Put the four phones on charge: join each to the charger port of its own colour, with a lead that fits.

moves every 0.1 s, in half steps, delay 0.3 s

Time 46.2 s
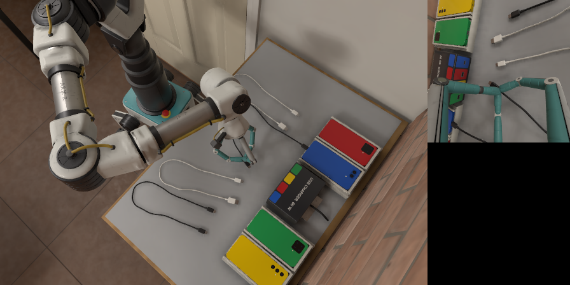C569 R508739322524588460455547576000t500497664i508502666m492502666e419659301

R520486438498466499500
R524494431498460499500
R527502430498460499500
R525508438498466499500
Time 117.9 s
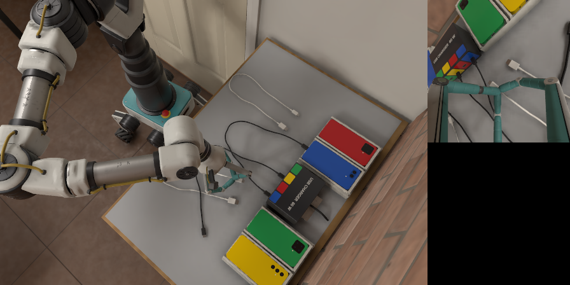C569 R501739309545588486415547526000t500497664i508502667m492502667e384662297

R505484446501534498500
R504492443498538499500e514492499
R506500444498538499500
R509506446498534499500
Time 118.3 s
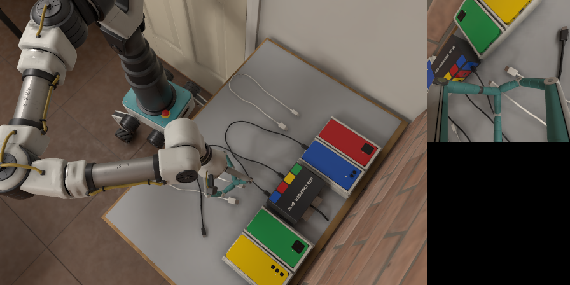C569 R502738305544588483417547531000t500497664i508502667m492502667e384661297

R510508453498526499500
R509508462500516500500
R508506477
R504500489500504500500
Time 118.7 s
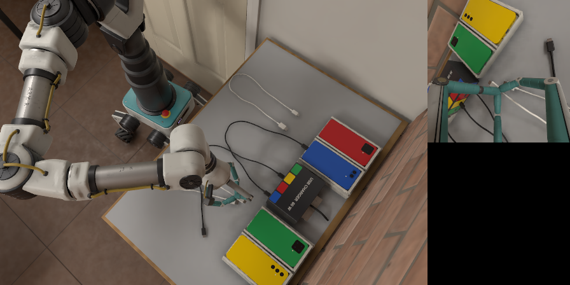C569 R502737294540588474427548549000t500497664i508502667m492502667e387660297

hold
hold
hold
hold
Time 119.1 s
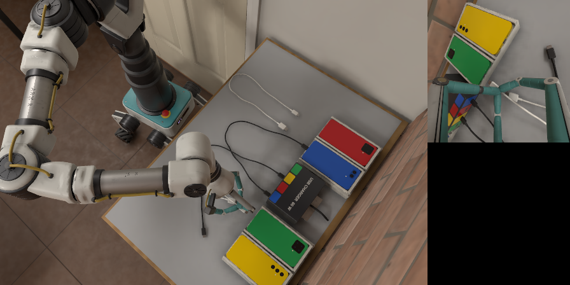C569 R504739288538588471431548554000t500497664i508502667m492502667e389661297

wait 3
R504500500500504500500
R509502496500508500500
R514506492497510501500
R516504491497510501500
R514502492
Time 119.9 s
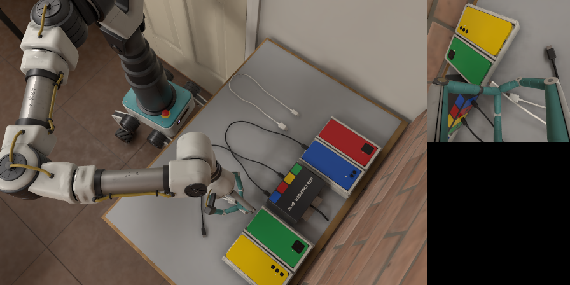C569 R504739288538588471431548555000t500497664i508502667m492502667e389661297

R511500492
R510498494
R509498496
R508496498
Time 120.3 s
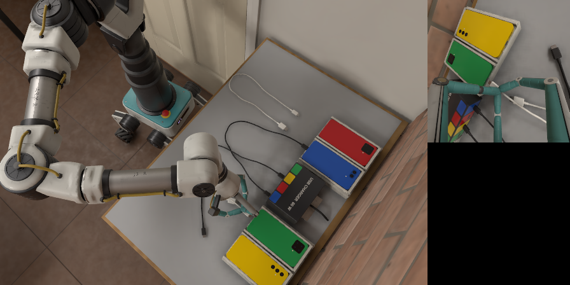C569 R506740286536588468434548558000t500497664i508502667m492502667e393661297

R506496497
hold
Ri489496494m511496494
hold
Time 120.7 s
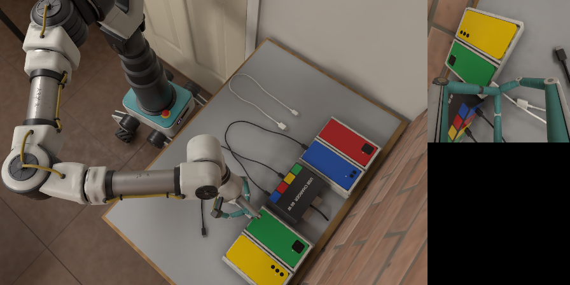C569 R508740285536588468434548558000t500497664i508502667m492502667e395661297

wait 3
Rt500502499i491497495m509497495
Rt500498502i497500499m503500499
hold
Rm503500499
hold
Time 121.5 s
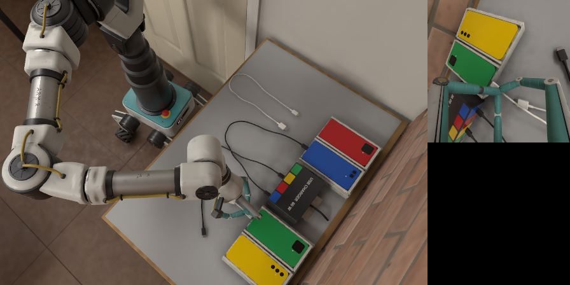C569 R508740284536588468434548558000t500498664i508503667m492502667e395661297

Ri497499499m503499499
Rt500501502i498499501m502499501
Rt500491502i505503501m496503501
Rt500486501i509506500m491506500
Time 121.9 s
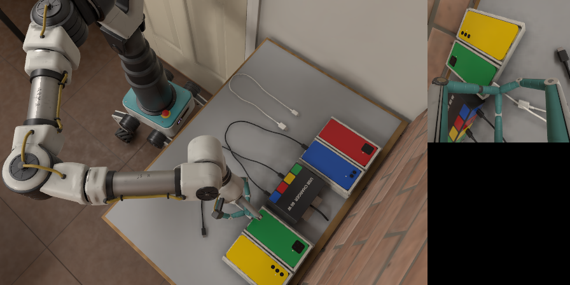C569 R508740284536588468434548558000t500496666i507503667m493503667e395661297

hold
Ri505503500
hold
hold
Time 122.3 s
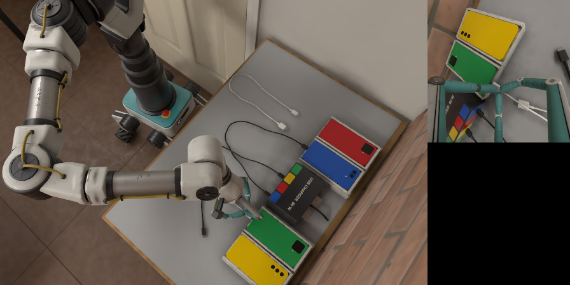C569 R508740284536588468434548558012t500487668i511506668m489506668e395661297

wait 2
R497492505
R493484508500498500500
R490472510502496501500
R486462513
R483458514502496501500
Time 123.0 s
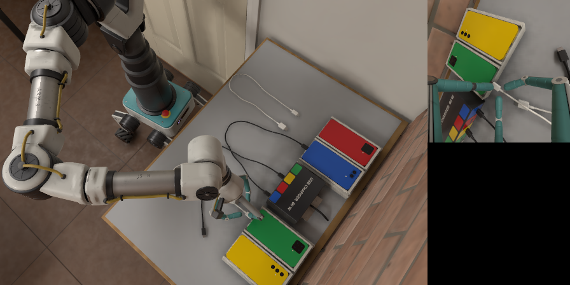C569 R508740284536588468434548558024t500481668i516509668m484509668e395661297

R485460515502496501500
R489468512502496501500
hold
hold
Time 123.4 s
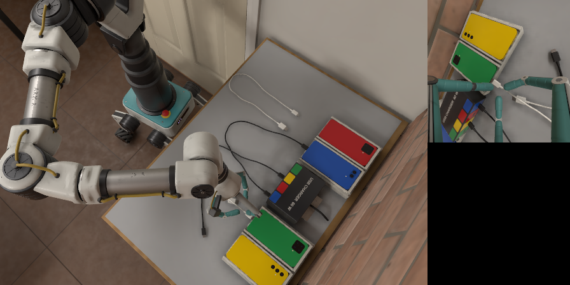C569 R507736285536588469433547557024t500481668i516509668m484509668e393660297

hold
hold
hold
hold
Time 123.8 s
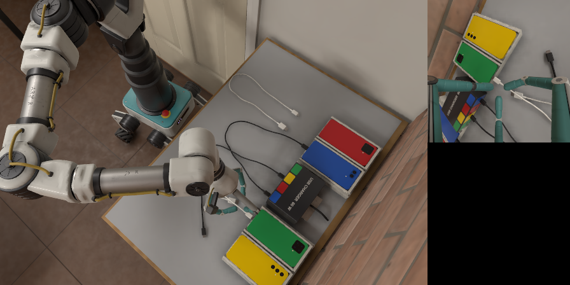C569 R505731287536588471432547556024t500481668i516509668m484509668e391659297

hold
R500506500490500490500
R504516497480502478500
R504522497472502469500e465510501
R505520498469504465500e465514501
R504518500469504465500
R504520500469504465500
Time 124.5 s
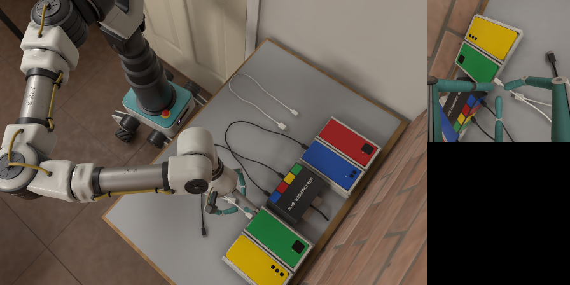C569 R506732286540586467434552555024t500481668i516509668m484509668e389660297

R505524498471502466500
R508528498473502470500
R511528497482500479500
R511528497
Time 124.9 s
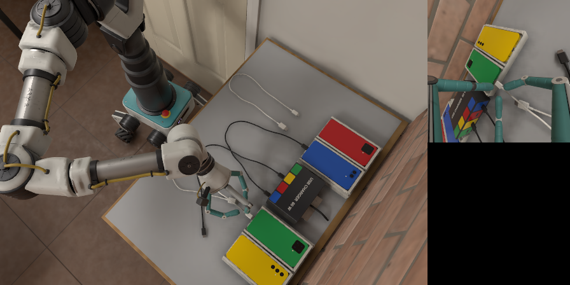C569 R507735285552572454445570547024t500481668i516509668m484509668e385662297

R508518498496500495500
R503510499
hold
hold
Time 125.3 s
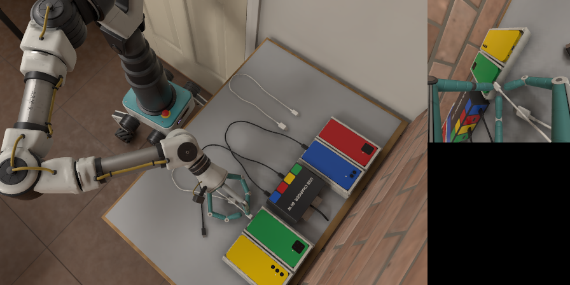C569 R509739283562556445458583537024t500481668i516509668m484509668e384667297

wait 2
Rt500503500i497499500m502499500
Rt500505500i496498500m504498500
Rt500505500i496498500m504498500
Rt500505500i496497500m504498500
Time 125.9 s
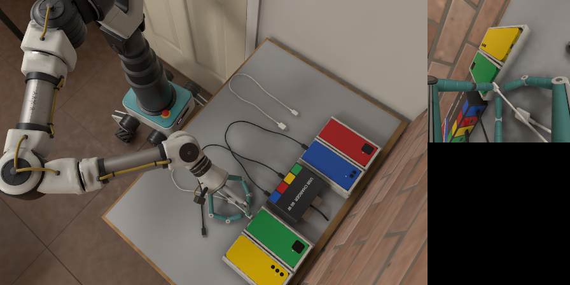C569 R510741283563555445459584536024t500481668i516509668m484509667e385668297

Rt500505500i496497500m504498500
Rt500501500i499500500m501500500
Rt500506496i493496496m507496496
Rt500511493i487493492m513493492
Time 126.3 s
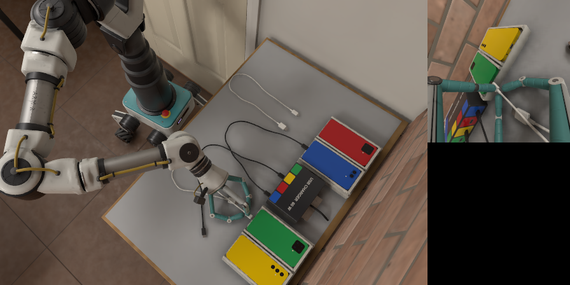C569 R510741282563555444459584536014t500487668i512507667m488507667e385668297

Rt500512493i486492492m514492492
Rt500507497i490494494m510494494
Rm510494494
Rt500503500i492496496m508496496
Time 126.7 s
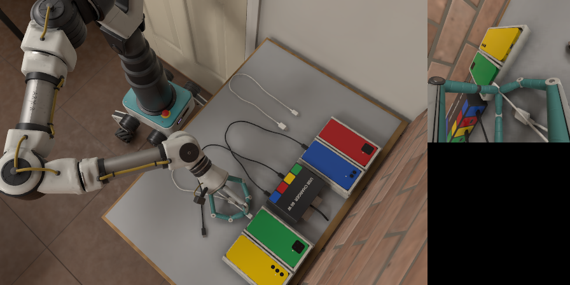C569 R510741282563555444459584536001t500494664i507504666m493504666e385668297

Rt500501501i494497497m506497497
Rt500500502i496498498m504498498
Rt500499502i497498499m503498499
Rt500499502i497499499m502499499
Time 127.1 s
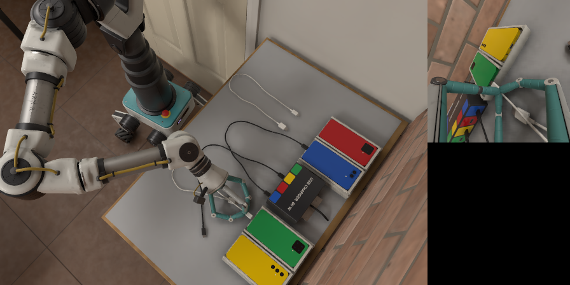C569 R510741283563555444459584536000t500496663i507504666m493504666e385668297

Ri498499499m502499499
Rt500498502i498499499m502499499
hold
hold
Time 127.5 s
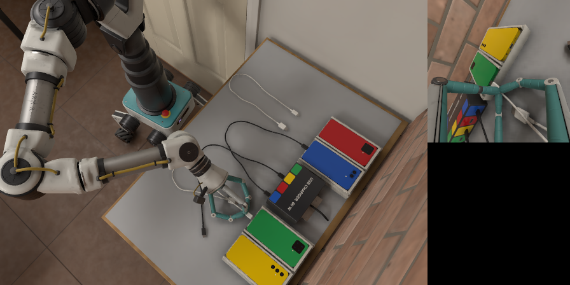C569 R510741283563555444459584536001t500496665i507504667m493504667e385668297

R500494500503500506500i499499500m501500500
R500490500509498512500
R501486498514496517500
R501484498515496518500
R503484499515494518500e501476498
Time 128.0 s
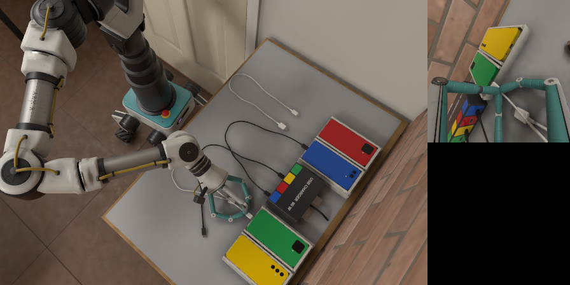C569 R510741283563555444459584536001t500496665i507504667m493504667e385668297

R504484497515494518500e505476498
R504486500511496513500t500497502i500500499m500500499
Rt500497501m500499500
Rm500499500
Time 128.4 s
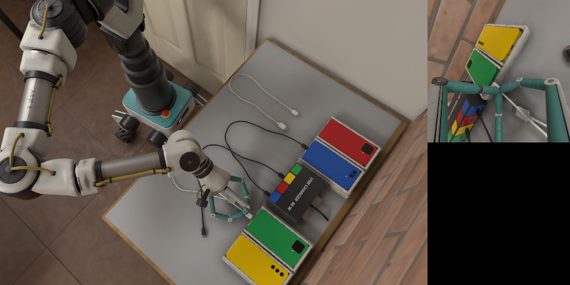C569 R509740283558565450450576542002t500494666i507504668m493504668e385665297

hold
hold
Rm500499501
hold
